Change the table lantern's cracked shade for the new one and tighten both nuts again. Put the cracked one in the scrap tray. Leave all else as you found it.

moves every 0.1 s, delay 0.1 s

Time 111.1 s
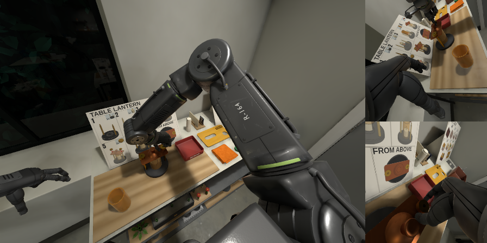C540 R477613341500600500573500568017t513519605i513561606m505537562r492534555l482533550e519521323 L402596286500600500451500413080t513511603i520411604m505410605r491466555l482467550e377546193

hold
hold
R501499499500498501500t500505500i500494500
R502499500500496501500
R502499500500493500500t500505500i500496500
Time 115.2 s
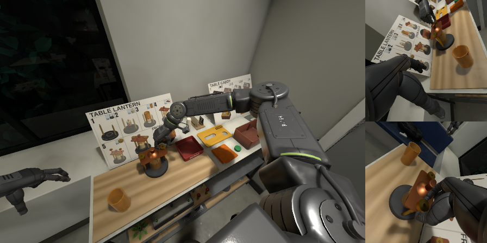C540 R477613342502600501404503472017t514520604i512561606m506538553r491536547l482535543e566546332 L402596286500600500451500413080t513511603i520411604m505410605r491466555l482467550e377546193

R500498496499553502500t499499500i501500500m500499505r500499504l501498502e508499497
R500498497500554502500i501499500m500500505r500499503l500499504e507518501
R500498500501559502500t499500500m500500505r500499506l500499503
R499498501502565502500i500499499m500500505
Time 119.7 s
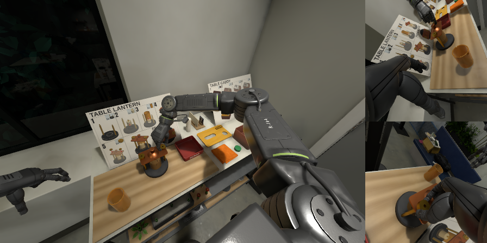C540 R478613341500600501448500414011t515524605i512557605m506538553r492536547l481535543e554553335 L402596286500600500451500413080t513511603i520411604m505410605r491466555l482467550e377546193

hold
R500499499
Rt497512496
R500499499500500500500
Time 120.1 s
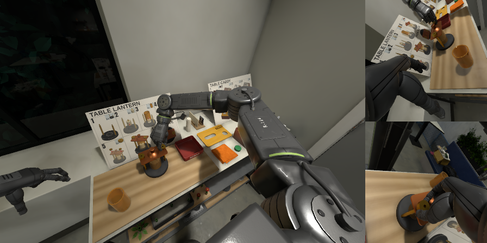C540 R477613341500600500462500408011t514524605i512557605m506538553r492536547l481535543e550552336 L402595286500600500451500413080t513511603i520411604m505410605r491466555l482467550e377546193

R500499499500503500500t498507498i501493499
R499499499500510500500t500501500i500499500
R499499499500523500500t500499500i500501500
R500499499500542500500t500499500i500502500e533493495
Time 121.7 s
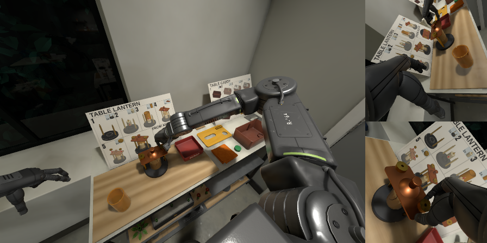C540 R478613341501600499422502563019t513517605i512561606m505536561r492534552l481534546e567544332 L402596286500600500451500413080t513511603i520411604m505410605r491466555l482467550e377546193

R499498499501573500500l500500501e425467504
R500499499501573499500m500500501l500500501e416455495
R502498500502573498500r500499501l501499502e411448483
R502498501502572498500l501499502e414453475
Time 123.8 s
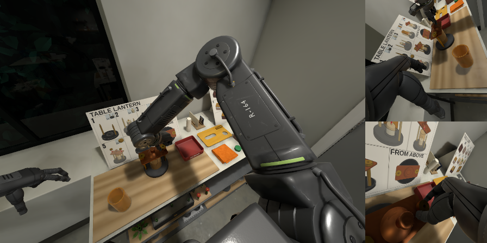C540 R478613341500600500546500589010t513523605i513555605m505537560r492534553l482533549e524520324 L402596286500600500451500413080t513511603i520411604m505410605r491466555l482467550e377546193

R501498498500434500500r500500498l501500498e576531524
R501498498500433501500i502484495m500500497r500500498l500500498e586547522
R501497499500433501500t501516495r500500498l500500498e588554515
R502497500500433501500t502515495m500500497r500500498l500500498e580552505
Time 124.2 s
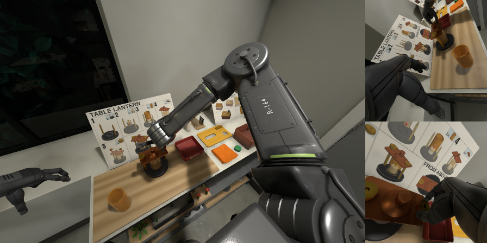C540 R477613341501600499476501597010t512524604i513556605m505537557r492534551l483533546e544526330 L402596286500600500451500413080t513511603i520411604m505410605r491466555l482467550e377546193

R502497500501434501500e564541498
R502498500501437502500
R502498500500441502500m500501499r500501499l500501499e522507495
R501497500500445502500e510506498
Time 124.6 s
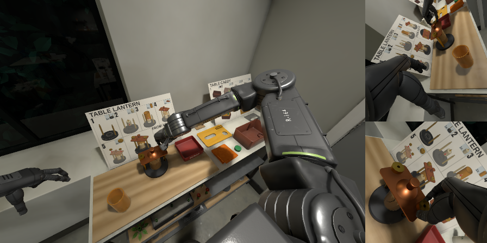C540 R477613340502600500416502555009t513524604i512557605m505537554r492534549l482533544e566539331 L402596285500600500451500413080t513511603i520411604m505410605r491466555l482467550e377546193

R500497501500448502500
R500497501499449502500t500514496m500501499r499501499l500501499
R500497500499445502500
R500497500498439501500
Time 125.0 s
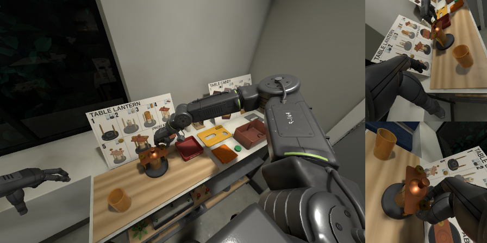C540 R478613341502600501400502497010t514524604i512557606m505538553r492535548l482534543e569543331 L402596285500600500451500413080t513511603i520411604m505410605r491466555l482467550e377546193

R500497499498435501500e467526511
R500498499498434501500
R500498498498441501500
R500498498498451501500e458504506
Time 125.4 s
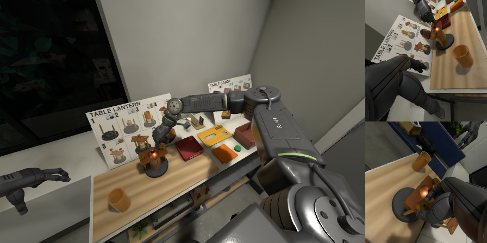C540 R478612341501600502425502434010t514525604i512557606m505538553r491535548l482535543e561551334 L402596286500600500451500413080t513511603i520411604m505410605r491466555l482467550e377546193

R500498498498468500500
Rt499514495i503482494r500501499
hold
R501499499
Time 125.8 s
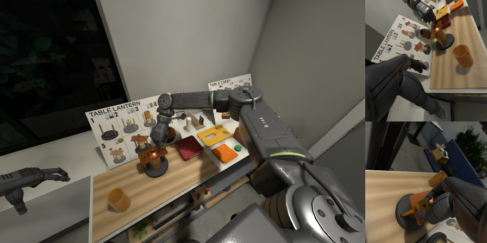C540 R477612341500600500460500408011t513524604i512556605m505538552r491535547l482535543e551552335 L402595285500600500451500413080t513511603i520411604m505410605r491466555l482467550e377546193

hold
hold
R501495499500501500500
R501488499500503500500
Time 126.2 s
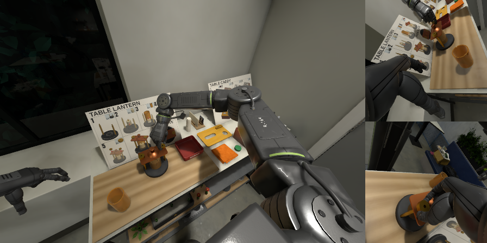C540 R477611341500600500461500408011t512523604i512555605m505538552r491536547l482535543e550552336 L402595285500600500451500413080t513511603i520411604m505410605r491466555l482467550e377546193

R502476498500507500500
R504468494500511500500
R514471477500516500500t502516496e533482494
R524480458500520500500e550484489
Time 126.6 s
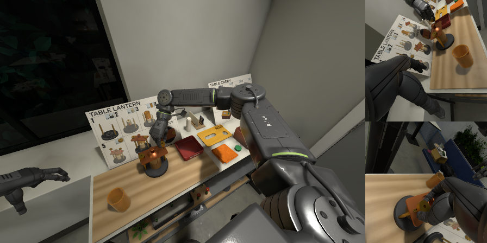C540 R478606340500600500456500410011t511523604i512555605m505538552r491536547l482535543e553549335 L402595285500600500451500413080t513511603i520411604m505410605r491466555l482467550e377546193

R533491441500522500500e560488484
R536501435499524501500e561496480
R533520440499526501500e553505480
R527539451499528501500e543511482
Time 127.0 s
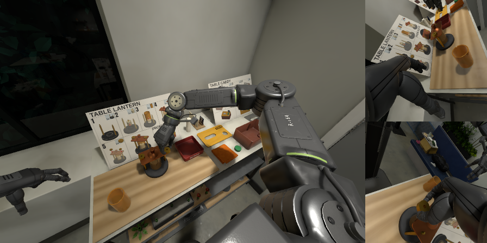C540 R486602326500600501436501423011t512523605i512555605m505538552r491536547l482535543e570545331 L402596285500600500451500413080t513511603i520411604m505410605r491466555l482467550e377546193

R517557467499527501500e526517489
R509566482498525501500e508520497
R503568492499522501500e497523503
R502565496499520501500e495529504 Le500496501
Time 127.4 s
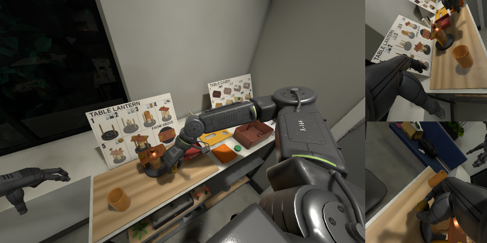C540 R492617314500600501416501446011t512523605i512555605m505538552r491536547l482535543e580549327 L402595286500600500451500413080t513511603i520411604m505410605r491466555l482467550e377546194

R502554497500516500500e494527503
R501541498500512500500e497523502
R501528499501508500500e497517501
R501518499501505501500e497512500
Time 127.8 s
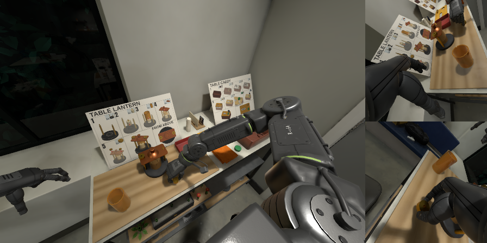C540 R493636312500600500407500464011t512523605i512555605m505538552r491536547l482535543e579558328 L402595286500600500451500413080t513511603i520411604m505410605r491466555l482467550e377545193

R501510499e498505501 Le499503501
Re497501501
R500501499500501500500
hold
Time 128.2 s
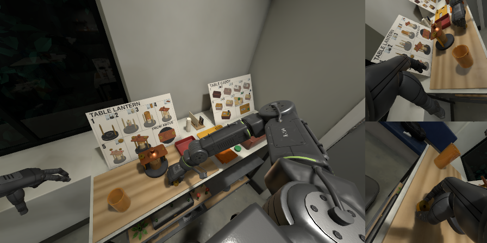C540 R493641313500600500405500468011t512523605i512555605m505538552r491536547l482535543e578560328 L402596286500600500451500413080t513511603i520411604m505410605r491466555l482467550e377546193

Rt503517495i503484495
hold
hold
R501500500500501500500t501508498i501492498
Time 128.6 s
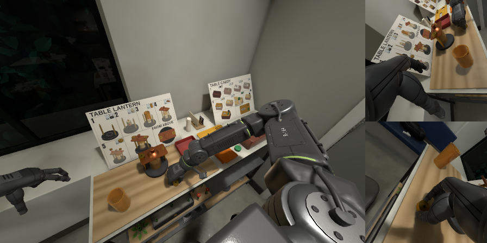C540 R493641312500600500405500468011t513523605i513555605m505538552r491536547l482535543e578560328 L402596286500600500451500413080t513511603i520411604m505410605r491466555l482467550e377546193

R501500500500502500500t499500500i499500500
R501499500t499499500i499501500
R501497499t499498500i500501500
R501485499500499500500t499498500i500501500
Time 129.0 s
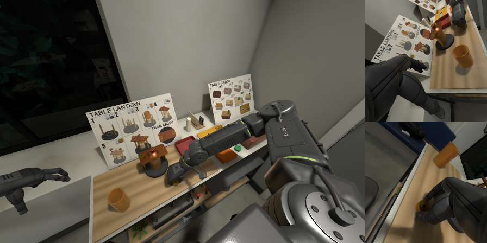C540 R493641313500600500405500470014t512521605i512557606m505538552r491536547l482535543e578560328 L402596286500600500451500413080t513511603i520411604m505410605r491466555l482467550e377546193

R501469499500498500500t500497500i500502500
R501449499t500495500i500505500m500499504r500499503l500500502
R500434499i500504500m500500505l500499503
R498424500m500500505r500499506l500498505
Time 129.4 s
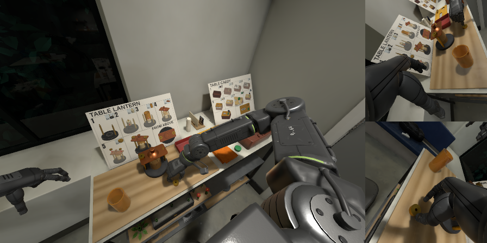C540 R493630313500600500405500469019t512517605i513561606m505537555r491535548l482535544e581557327 L402596286500600500451500413080t513511603i520411604m505410605r491466555l482467550e377546193

R495422501500502500500t501499500m500500505r500499504l500499503
R488434504500514500500m500499504r500500503l500500503e500473497
R481450507500529500500m500499503r500500502
R476468509500545499500m500499502
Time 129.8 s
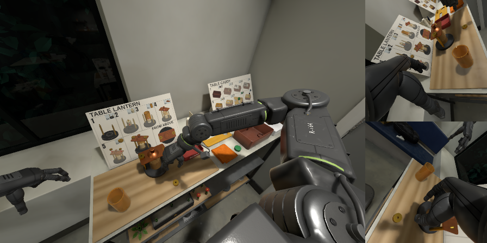C540 R490607314500600500403500476021t513516605i513562606m505537561r492534553l481533548e585549324 L402596286500600500451500413080t513511603i520411604m505410605r491466555l482467550e377546194

R473480510500556500500l501500501
R470488512500562501500r500500501
R467492513501565502500e439488523
R464495514501566503500e422480521
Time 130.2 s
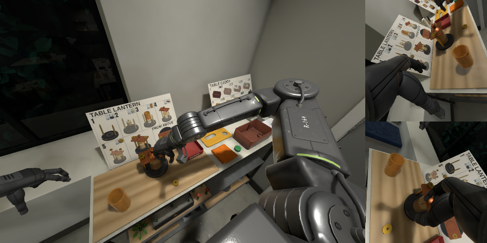C540 R482601317502600499407503536021t513516605i513562606m505536562r492534555l482533549e577543328 L402596286500600500451500413080t513511603i520411604m505410605r491466555l482467550e377546194

R462497514502566502500l500500501e407464513
R462498514502565501500e397447497
R463498514502565500500e393438480
R465498515503566500500e394439463
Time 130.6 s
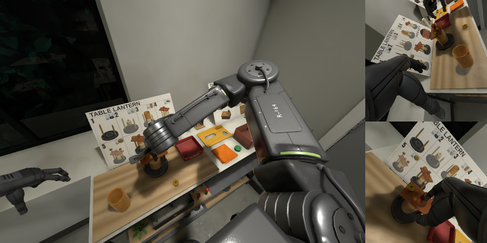C540 R470600322500600498454502589021t513516605i513562606m505536562r492534555l482533550e550533332 L402596286500600500451500413080t513511603i520411604m505410605r491466555l482467550e377546193

R467499515503566499500e400448451
R472502513502565499500e409465447
R476506510502561500500e425488457
R484510507502552501500e444505471
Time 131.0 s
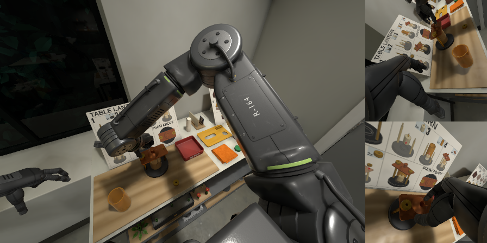C540 R460601327501600499526501597021t513516605i513562606m505536562r492534555l482533550e518516320 L402596286500600500451500413080t513511603i520411604m505410605r491466555l482467550e377546194

R491513504501540501500e460512482
R497511501501525500500
hold
hold
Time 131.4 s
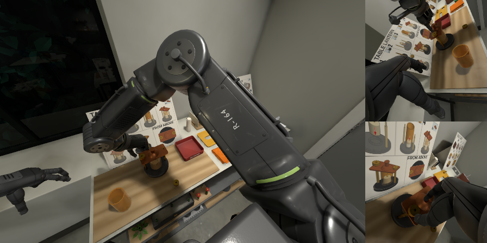C540 R456605328500600500564500577021t513516605i513562606m505536562r492534555l482533550e503517312 L402596286500600500451500413080t513511603i520411604m505410605r491466555l482467550e378546193

hold
hold
hold
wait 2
R502500500
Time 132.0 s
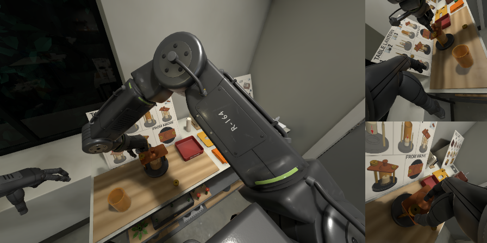C540 R456605328500600500566500575021t513516605i513562606m505536562r492534555l482533550e502518312 L402596286500600500451500413080t513511603i520411604m505410605r491466555l482467550e377546193

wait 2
R502508501
R502516501e498515508
R502519501
R502517500499500501500
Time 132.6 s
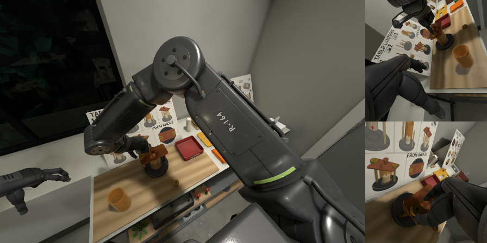C540 R456608329500600500566500575021t513516605i513562606m505536562r492534555l482533550e502519312 L402596286500600500451500413080t513511603i520411604m505410605r491466555l482467550e377546194

R501513500
R502510499
R502506500
hold
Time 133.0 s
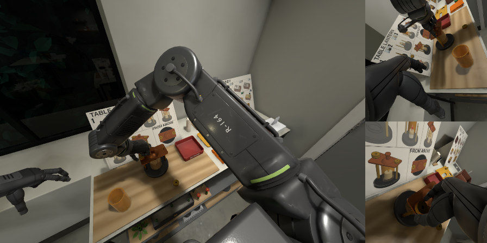C540 R456613329500600499566501576021t513516605i513562606m505536562r492534555l482533550e501523314 L402596286500600500451500413080t513511603i520411604m505410605r491466555l482467550e377546193

hold
hold
R501499499501499500500t500504500i500496500e500504502
R500499499501498500500t500506500i500494500
R500500499500496500500i500494500
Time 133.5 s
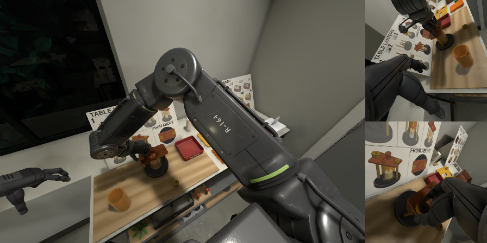C540 R456613329500600500565500576018t513518605i513560606m505536562r492534555l482533550e501524315 L402596286500600500451500413080t513511603i520411604m505410605r491466555l482467550e377546193

R501500499500495500500t500505500i500494500
R501500499500493500500t499505500i500494500e504503505
R502499499500492500500t500503499i501495499
R502500499500487500500t500508498i501490497m500500499r500500499l500500499
